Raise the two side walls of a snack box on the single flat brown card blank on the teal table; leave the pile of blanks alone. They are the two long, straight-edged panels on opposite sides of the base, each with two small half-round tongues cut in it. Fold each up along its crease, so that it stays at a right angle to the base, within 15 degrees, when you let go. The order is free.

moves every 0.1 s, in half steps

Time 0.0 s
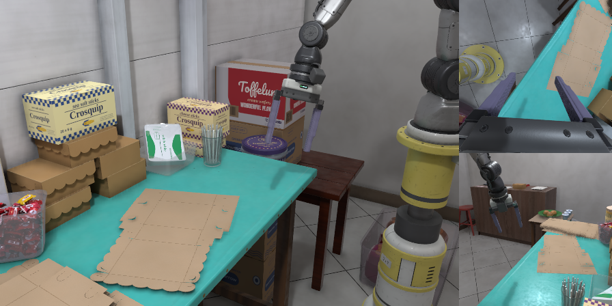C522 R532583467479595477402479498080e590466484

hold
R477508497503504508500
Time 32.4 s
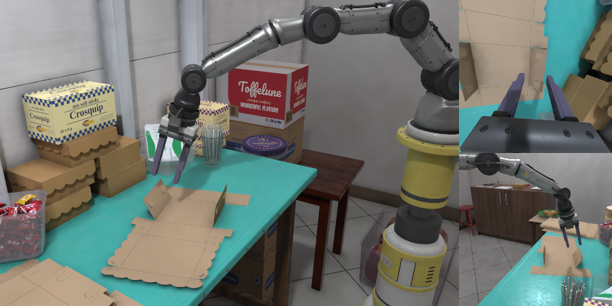C522 R460606473472596500406473522044e545519479

R475518507504500479500
R489520505503500477500
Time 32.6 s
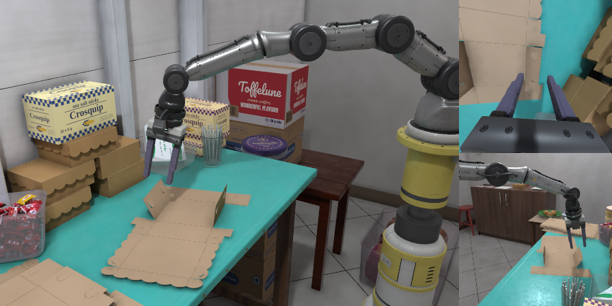C522 R457607474480598501404481522047e539528479

R496516502504500483500
R500510502503500492500
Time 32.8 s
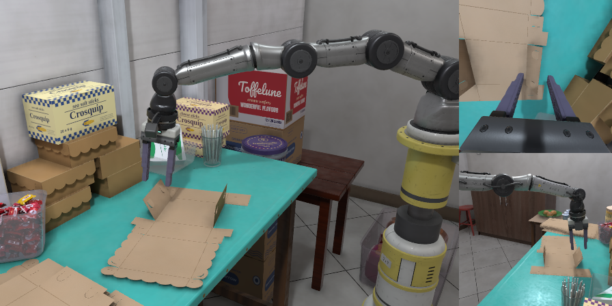C522 R456609474487599503403487522047e536536479

hold
hold
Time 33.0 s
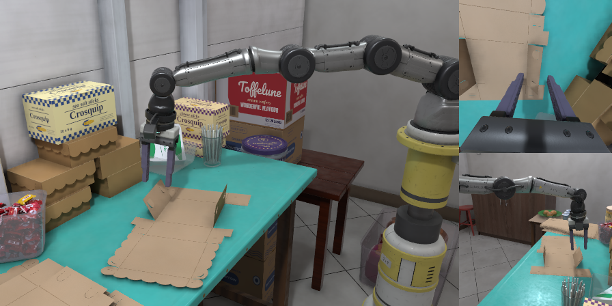C522 R456609474489599503403488522047e535538478

hold
R498528498498500500496
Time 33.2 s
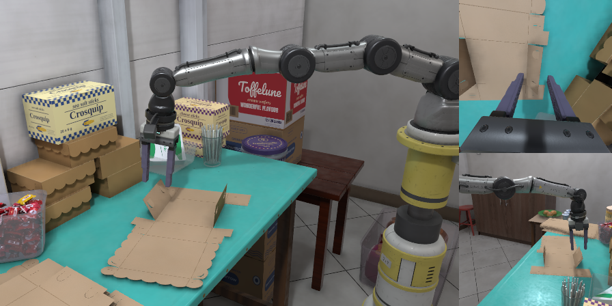C522 R456609474488599503403488522047e535538478

R498554496498500502492e496528500
R498562498e496534498
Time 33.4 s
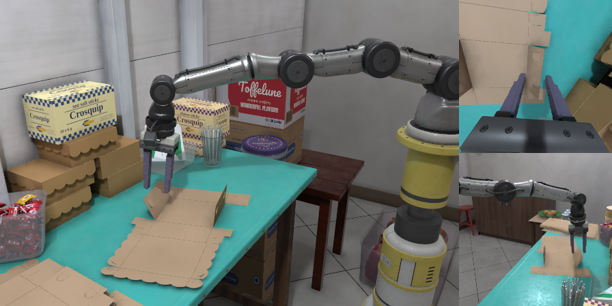C522 R456615474488599502403488522039e535541478

R496552498e496536498
R498540500
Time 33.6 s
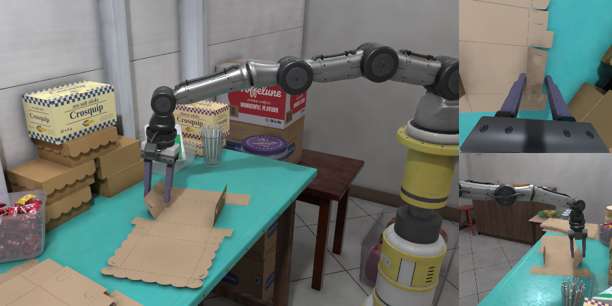C522 R455620474488599503403488522039e534545478

R498524500500500500490
R502510500
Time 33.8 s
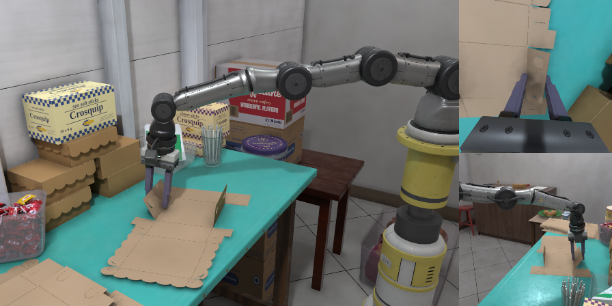C522 R455624474488599503403487522033e534548478

R508508499500500498490
R510506497500500496490
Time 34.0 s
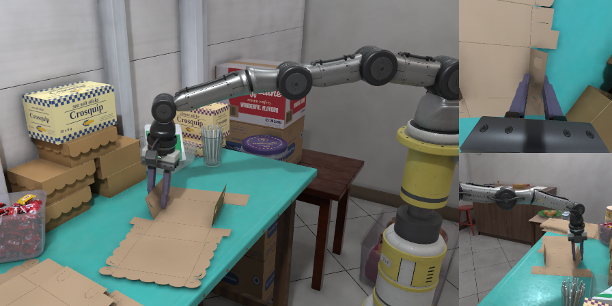C522 R456624474488599502403488522020e534547478

R510504497500500496493
R508500497500500496500
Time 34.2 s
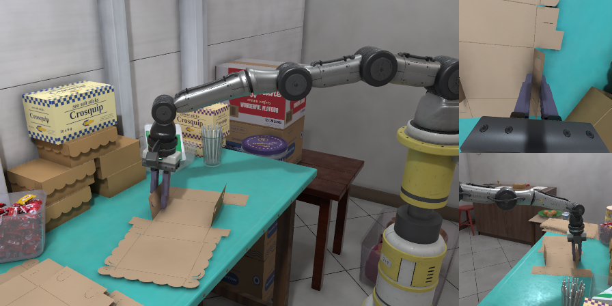C522 R457625474490599502403489522013e534547478

R508502499
R504500500501500508500e510448497
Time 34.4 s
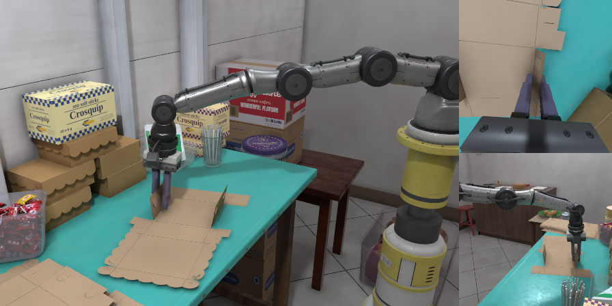C522 R458625473491600502403491522013e534547478

R502498500504500520500e517412494
R502494500505500526500
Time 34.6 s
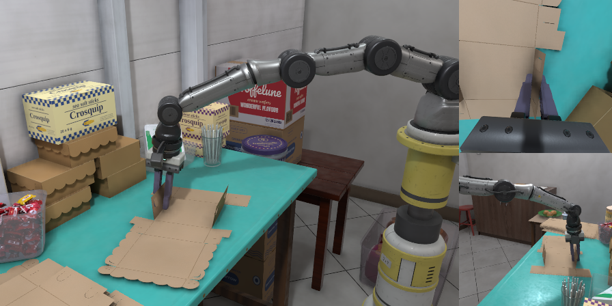C522 R458625473484599504404483522013e536538477

R502496500505500524503
R500496500500500504500
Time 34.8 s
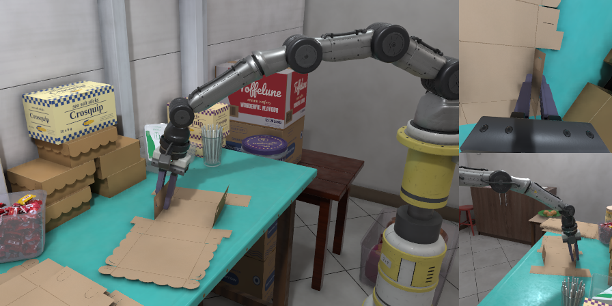C522 R458625473475597505406474522016e539531477

R498494500496500482505
R498490500495500474500
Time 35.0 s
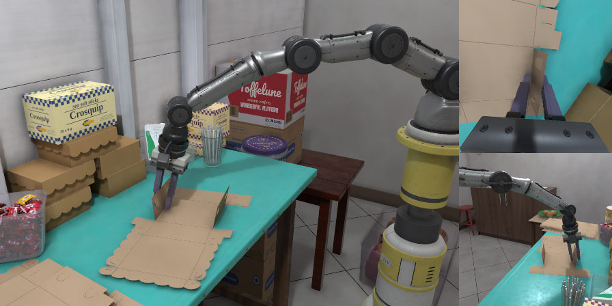C522 R458624473481598504404480522021e537534477

R502486500495500476500
R504488500496500486500
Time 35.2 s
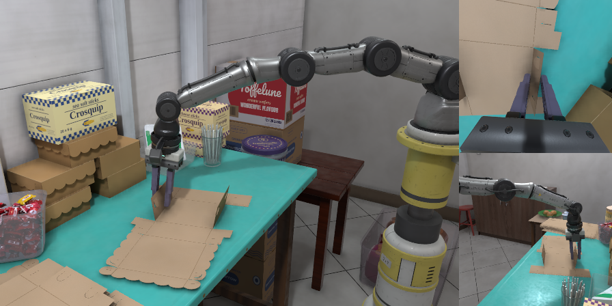C522 R458622473490599502403489522021e535541478

hold
R500500500500500498500
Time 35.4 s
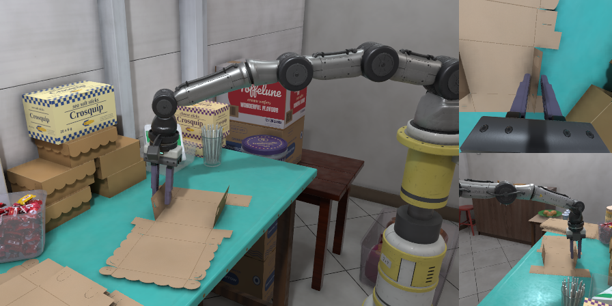C522 R458622473491600502403491522021e534542478

hold
hold
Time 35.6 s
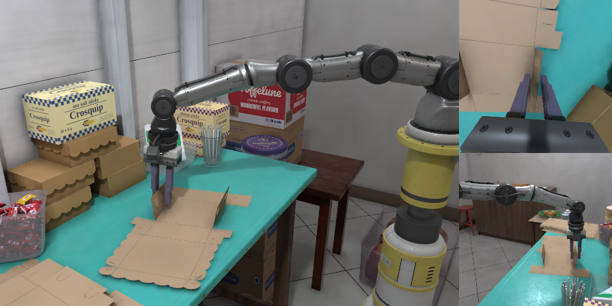C522 R458622473492600502403492522021e534543478

R500472500500500502503
R500442500500500504509
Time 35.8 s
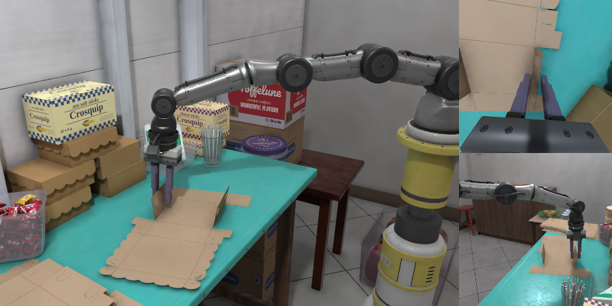C522 R459620473492600502403492522021e534541478

R498422498499500506500
R502420498499502508516
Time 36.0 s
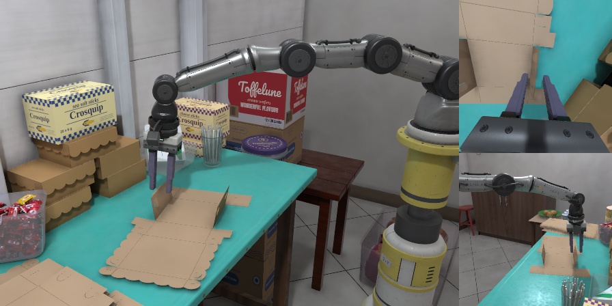C522 R458611473490599501403490522030e536532478

R508420501498502514500
R518428502494500521520
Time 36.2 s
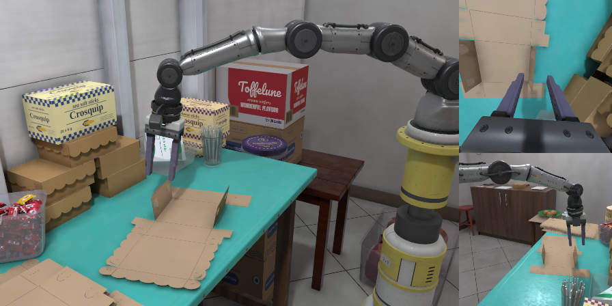C522 R458604473486599501404486523046e539521479

R531444502495500527500
R539458503495500529520
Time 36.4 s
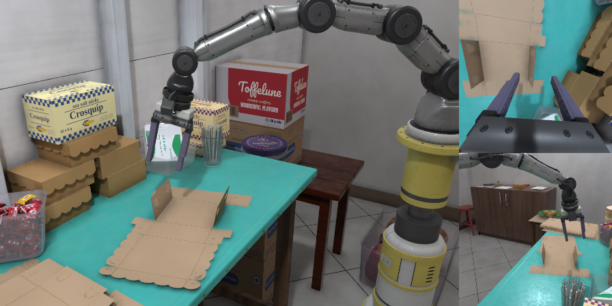C522 R462596473474597499406475524064e546508480

R543466503495500527500
R543472503497500525500
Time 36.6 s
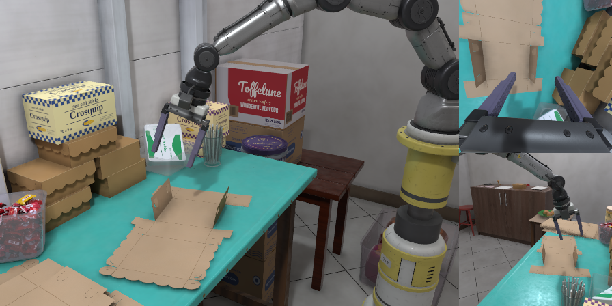C522 R467592474464593497409466524080e554499480

R529482503500500516500
hold
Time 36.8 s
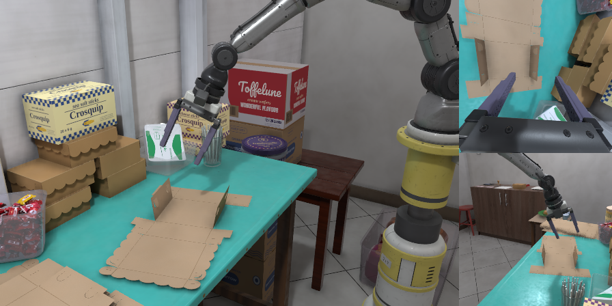C522 R470590474458591497411460524080e559494481

hold
hold
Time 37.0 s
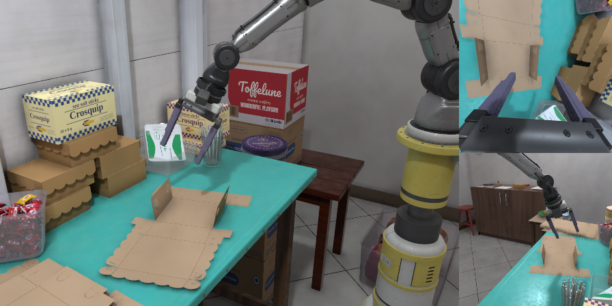C522 R471590474457590497412459524080e559494481

R500500500
hold
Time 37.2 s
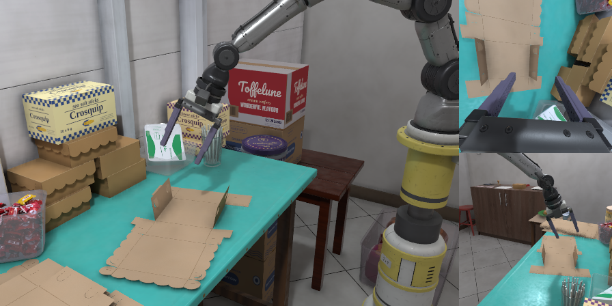C522 R471590474458590497412459524080e559494481

hold
hold
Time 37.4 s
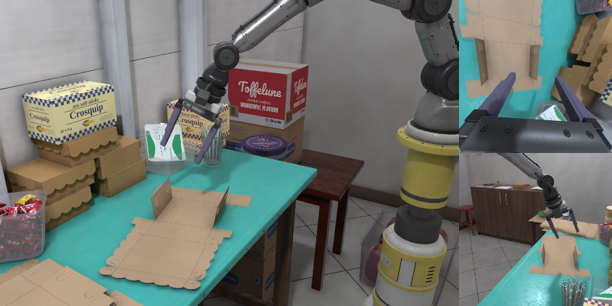C522 R471590474458591497412460524080e559494481

hold
hold
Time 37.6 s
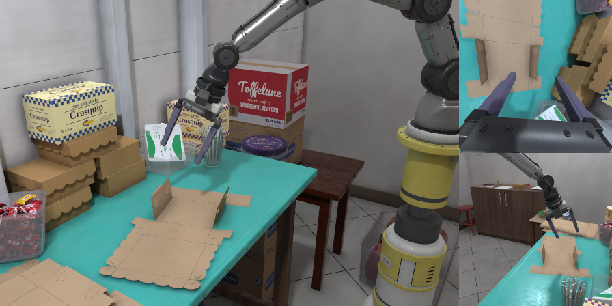C522 R471590474458591497412460524080e559494481

hold
hold
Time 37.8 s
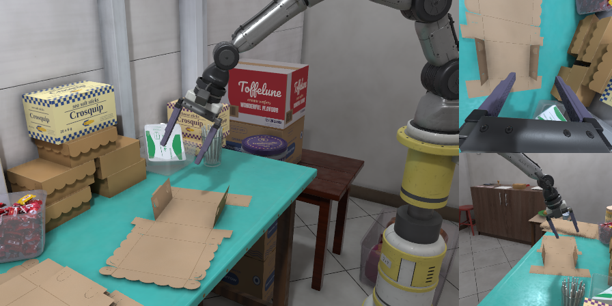C522 R471590474458591497412460524080e559494481

done
